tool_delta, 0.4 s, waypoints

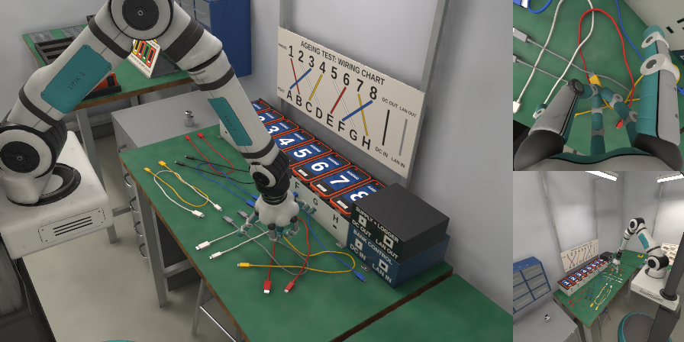R 55 794 886, 13 96 25, 29 20 -94, 2, tips 0 -6 143, 93 -30 144, 8 6 145, -8 6 145, -99 -32 140. Base. Camera 861, -1 57 82, 100 1 0

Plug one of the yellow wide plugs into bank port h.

R528507505505521553498t500501499i500500500m495499499r504499498l500500500 B500500500
